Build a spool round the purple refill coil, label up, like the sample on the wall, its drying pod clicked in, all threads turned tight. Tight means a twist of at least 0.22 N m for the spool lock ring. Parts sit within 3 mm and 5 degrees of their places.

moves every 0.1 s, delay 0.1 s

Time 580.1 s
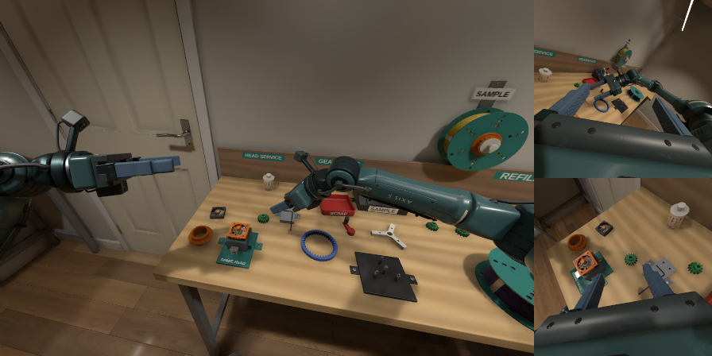C532 R510594364444571542560500580068e602558301 L457541332594507533533463413110e383585259

B513523501
B512521501
B511518501
B510516501
B508514501
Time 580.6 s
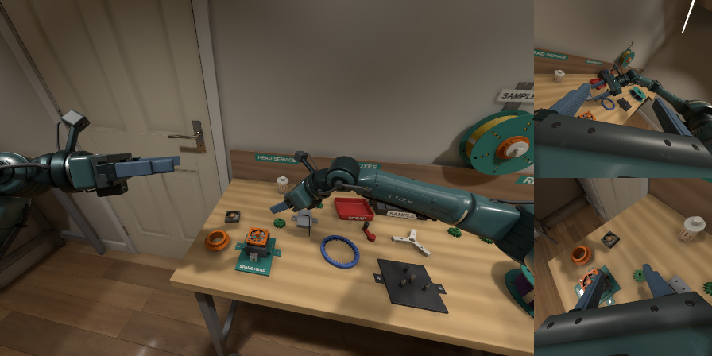C532 R510594364444571542560500580068e603558301 L457541332594507533533463413110e383585259

B507511501
B505509501
B504506500
B502504500
hold
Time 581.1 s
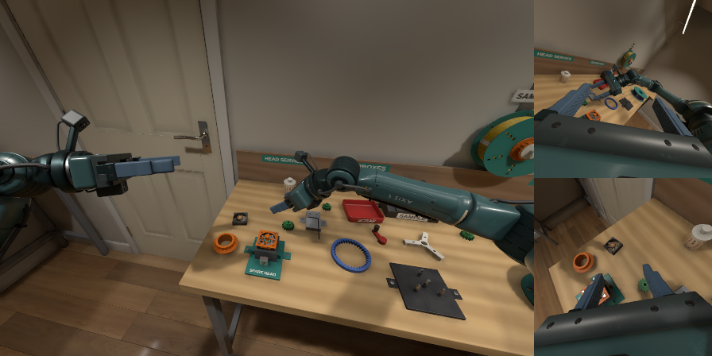C532 R510594364444571542560500580068e604558301 L457541332594507533533463413110e384585259

hold
hold
R500500501500501500500 L500502501500500501500
R501501503500503500500 L501505502501500502500
R502502509501508501500 L504514506502501506500
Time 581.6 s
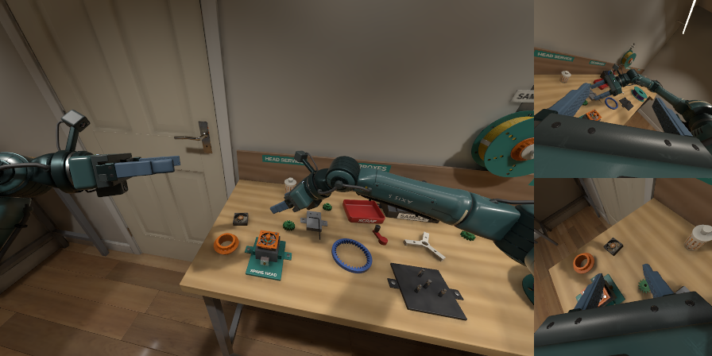C532 R510594364444571542561500579068e604558301 L457542332594508533534464413110e384585259

R504503518501514501503 L507525510504502510492
R507505533502521502500 L511540516504502514500
R511506547502526502500 L513552521504502516485
R513505557503528502500 L515559522503502517500
R515503563503528501500 L515562521502502517494
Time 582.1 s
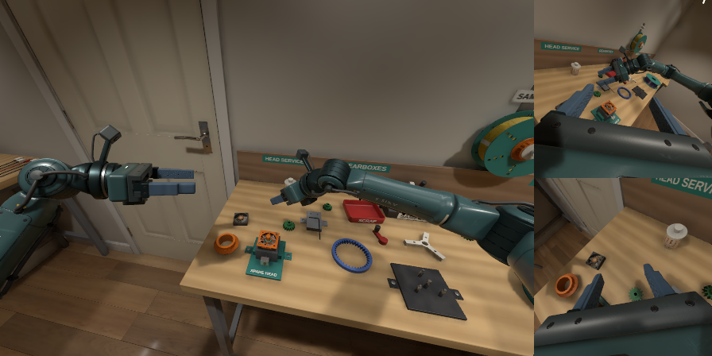C532 R513596380460569560583500555071e596562305 L462561340592525531537477410093e388586263

R517501566503528501500e463501520 L515566520502501519500
R518499565503528501500 L514566518501501520500
R517499560503529500500 L512564515500500521500
R515501551502528500500 L509561512499500521500
R512502537502525500500 L505551508499500519500
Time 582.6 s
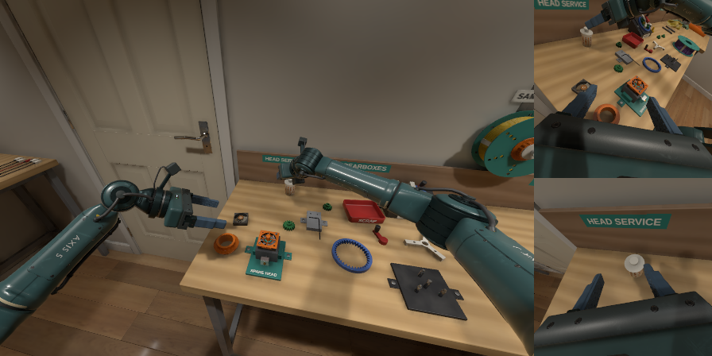C532 R522597412495566575600500507071e572562316 L469595349578555530541493409088e394587270

R509504522502519500500 L503538504499500516500
R505503511502512500500 L501523502500499511500
R502501505501506500500e489495502 L500511501500499505500
Re497493502 L500503500
R500500500
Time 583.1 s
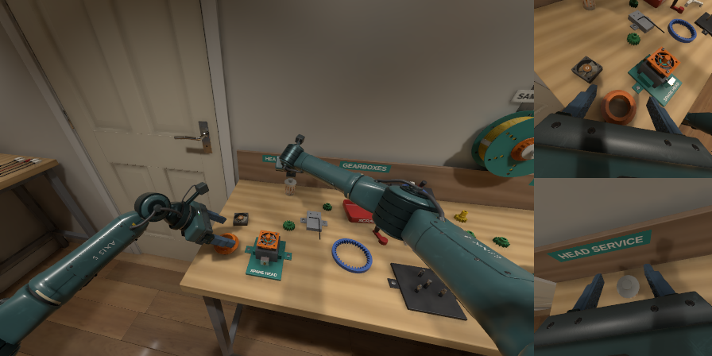C532 R526599421513564576598501482071e561560318 L470609351565570530542500409088e397587272

hold
L500500500
R500500500500500499495 L500500500500500500496
R500502500 L499501500
R500503499500500500486 L499503499500500500493
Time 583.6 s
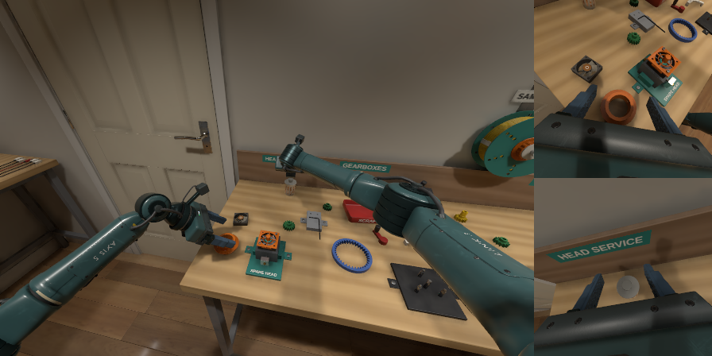C532 R526599421514564576598500482066e561559318 L471609351565570530542500409084e397587272

R500506499 L498506499
R500508499500500500486 L498509499500500500497
R499511499 L498511499
R499513498500500500495 L499512499
R500515499 L499511500
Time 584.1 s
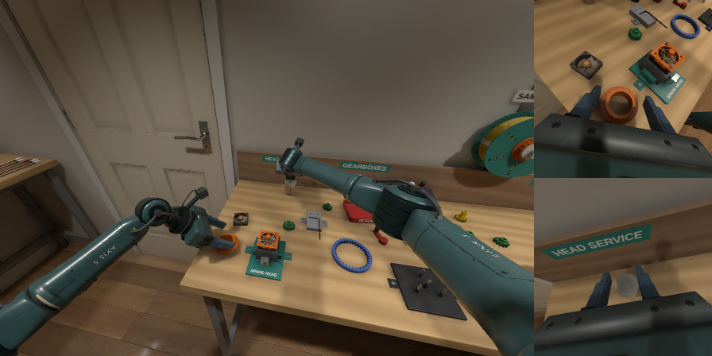C532 R525602420514564576598500482043e561561318 L470613351565570530542500409074e396589271

R500515500 L500510500
R500512500 L500508500
R500508500 L500505500
R500504500 L500502500
hold
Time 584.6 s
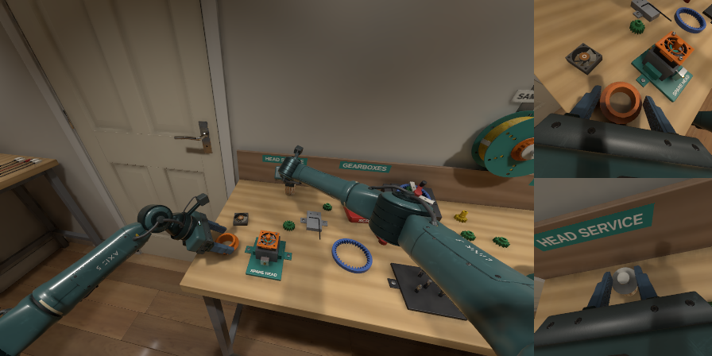C532 R525609420514564576598500482039e560564317 L469618351565570530542500409074e397590270

hold
R501500500500500500461 L500500500500500500469
hold
hold
hold
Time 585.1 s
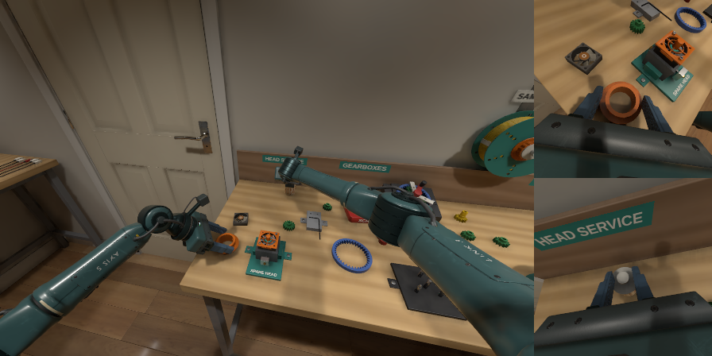C532 R525609420514564576598500482023e560564317 L469618351565570530542500409059e397590270

hold
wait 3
R500499500 L500499500
R500498500 L500498500
R500494500 L500494500
R500488498500499500500 L500488501500498500500
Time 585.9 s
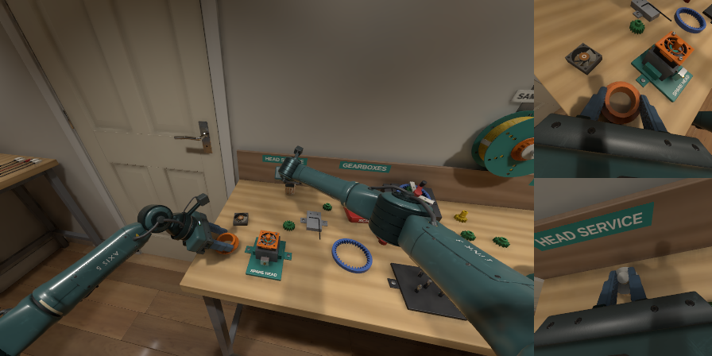C532 R525608420514564576598500482019e560564317 L470617351565570530542500409056e397590270

R500480494500497500500 L500480505500495500500
R502473490500494500500 L500472510500490500500
R506467481500491500500 L500466521500482501500e505492512
R510465471500487500500e551484492 L500464531500475501500
R515466466499485500500e556485485 L501467537500472500500
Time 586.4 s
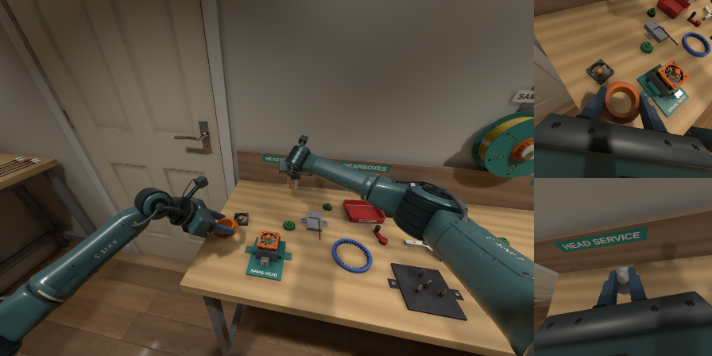C532 R527593412504564577600500495019e577558315 L469602359555570545563500422056e399586275

R518469465499484499500e553487481 L500471538501471500500
R516475473500486500500 L500479530501475500500
R513481481500489500500 L500485521501481500500
R508489490499493500500 L499493511500489500500
R503495496500496500500 L499498504500495500500
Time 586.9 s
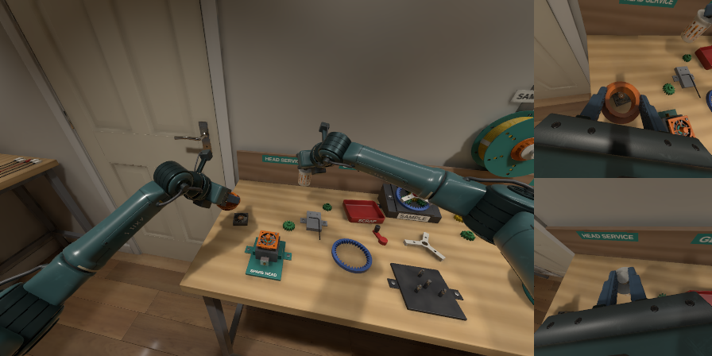C532 R535581400487564576599500517019e596554307 L469592373534570563588500452056e407582284

hold
R500500500500500500500
L500500500
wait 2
B500498497
B500495492
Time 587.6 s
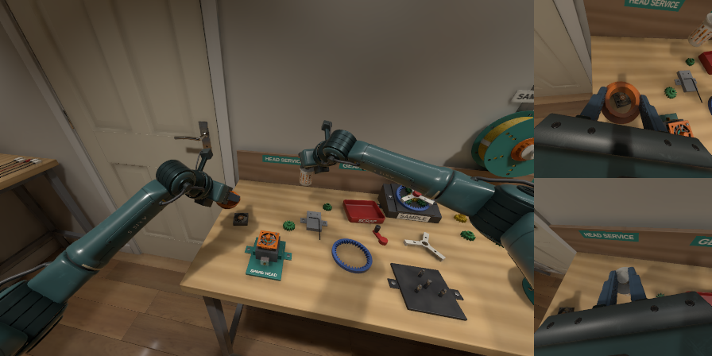C532 R535581399486564575598500518019e597554307 L469592373533570563588500453056e407582284

L501500500 B499491486
B499487480
B499483474
B499480469
B498477464
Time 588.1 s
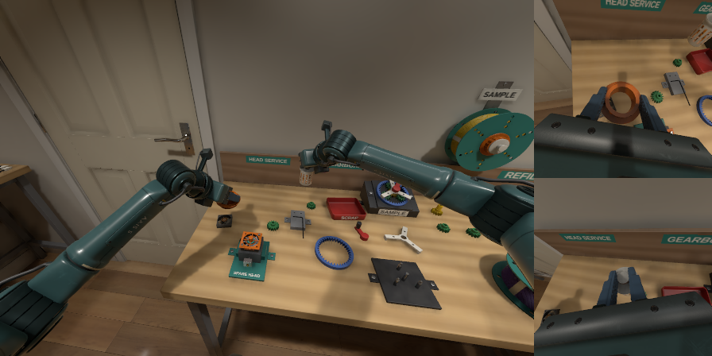C532 R535581399486564575598500518019e597554307 L469592373533570563588500453056e407582284

B497473459
B497471455
B497469452
B496466448
B496464444
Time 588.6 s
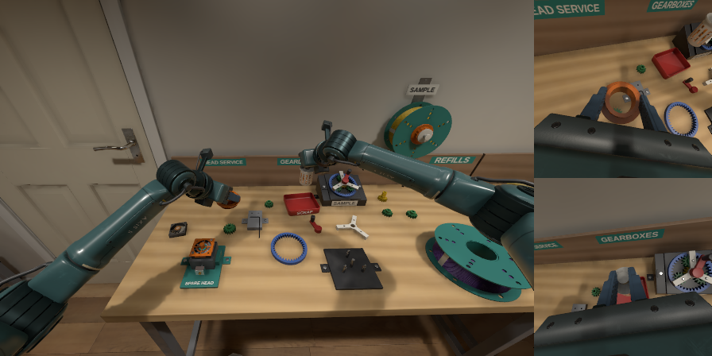C532 R535581399486564575598500518019e597553307 L469592373534570563588500453056e407582284

B496463442
B496462441
B495461440
B495460438
B495460437
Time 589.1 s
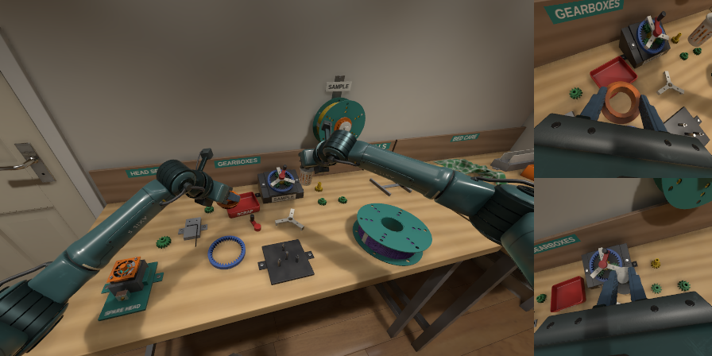C532 R535581399486564575598500518019e597554307 L469592373533570563588500453056e407582284

B496460439
B496461440
B496462441
B496464443
B496465445
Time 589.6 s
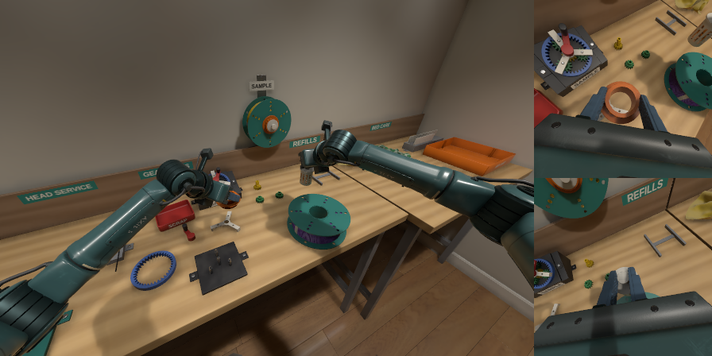C532 R535581399486564575598500518019e597554307 L469592373533570563588500453056e407582284

B496467449
B497469453
B498473458
B498476462
B498479467
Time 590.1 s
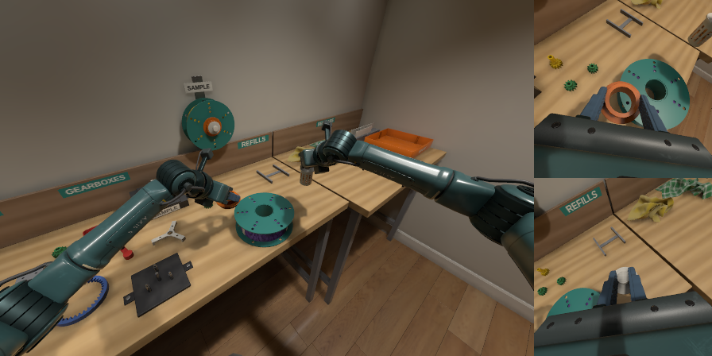C532 R535581399486564575598500518019e597554307 L469592373533570563588500453056e407582284

B498482472
B499485478
B499489483
B500493489
hold
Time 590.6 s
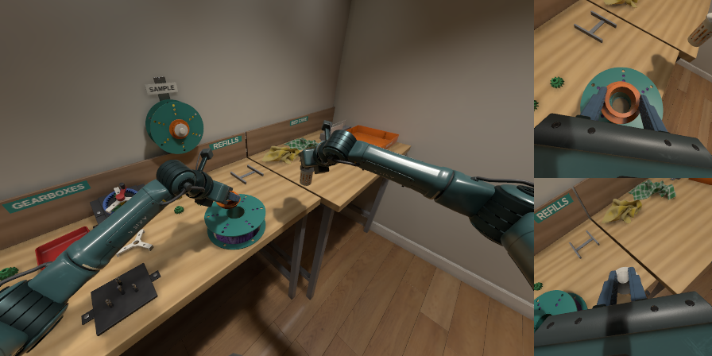C532 R535581399486564575598500518019e597554307 L469592373533570563588500453056e407582284

hold
hold
hold
hold
hold
hold
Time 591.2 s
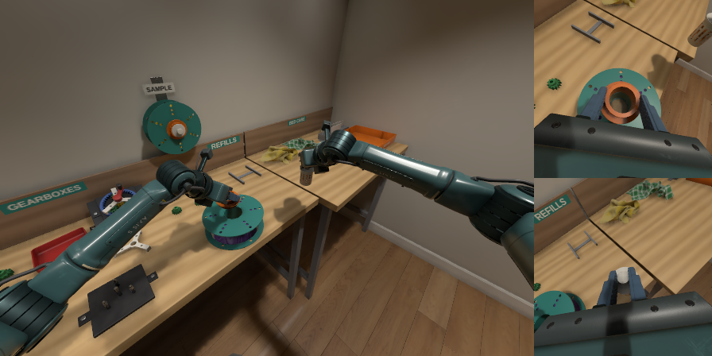C532 R535581399486564575598500518019e597554307 L469592373533570563588500453056e407582284

L501501500500499500500
L502502501500498500500
L504506501500496500500
L505509502500493500500
L506512502500492500500
L506512502500492500500
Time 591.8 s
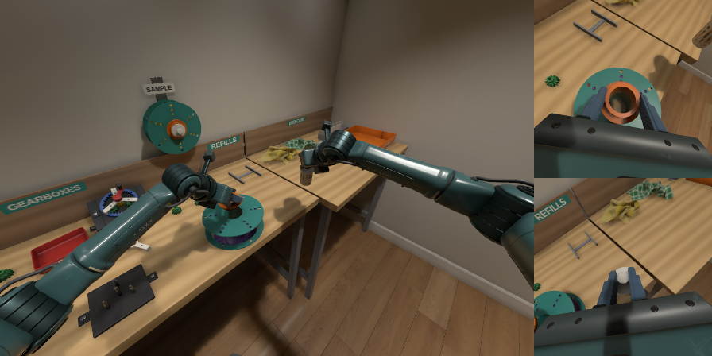C532 R535581399486564575598500518019e597554307 L471595374529570565592500460056e410584285

L504509501500494500500
L501505501
L500502500
hold
hold
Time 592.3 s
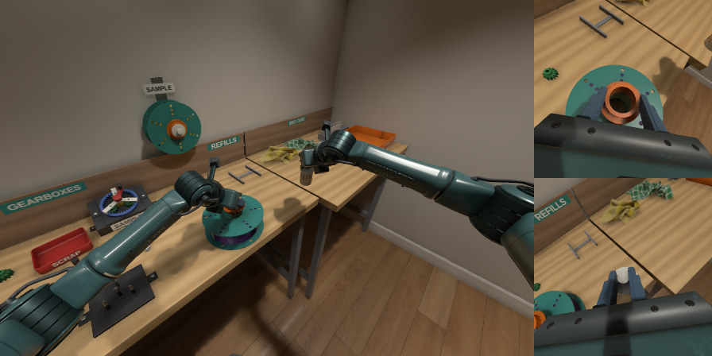C532 R535581399486564575598500518019e597554307 L472599374524570567594500466056e412586285

hold
L499500500
L498501499
L498502499
L498503499
L498504499
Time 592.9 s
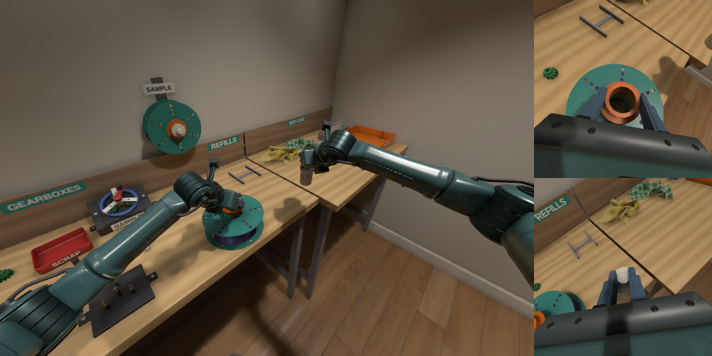C532 R535581399486564575598500518019e597554307 L472599374524570567594500466056e411586284

L499505499
L500506499
L500506500
L500505500
L500505500
